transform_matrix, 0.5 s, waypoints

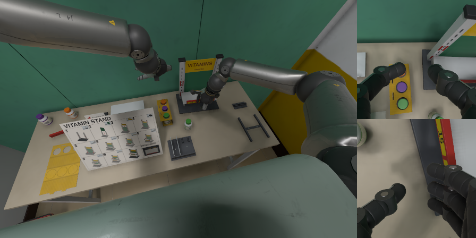R 595 -272 143, 26 8 -96, 94 -26 23, 25, tips 0 -22 145, 23 20 147, 0 21 147, -23 20 146. L 664 -53 372, 68 -19 -70, -15 -98 12, 25, tips 0 22 145, 23 -102 129, 0 -20 147, -23 -102 129. Base. Camera 125 -18 785, 52 -12 -84, -23 -97 0
right matrix: 0.234 0.937 0.259 0.595 0.962 -0.262 0.079 -0.272 0.142 0.231 -0.963 0.143; gripper: 0.025; thumb: 0.000 -0.022 0.145; index: 0.023 0.020 0.147; middle: 0.000 0.021 0.147; ring: -0.023 0.020 0.146
left matrix: 0.714 -0.152 0.683 0.664 -0.025 -0.981 -0.192 -0.053 0.699 0.120 -0.705 0.372; gripper: 0.025; thumb: 0.000 0.022 0.145; index: 0.023 -0.102 0.129; middle: 0.000 -0.020 0.147; ring: -0.023 -0.102 0.129
base: 0.000 0.000 0.000

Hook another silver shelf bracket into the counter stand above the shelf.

right matrix: 0.558 0.666 0.495 0.448 0.649 -0.722 0.240 -0.180 0.517 0.187 -0.835 0.133; index: 0.023 0.021 0.147
left matrix: 0.715 -0.151 0.682 0.664 -0.026 -0.981 -0.191 -0.053 0.698 0.119 -0.706 0.372; thumb: 0.000 0.023 0.145; index: 0.023 -0.103 0.129
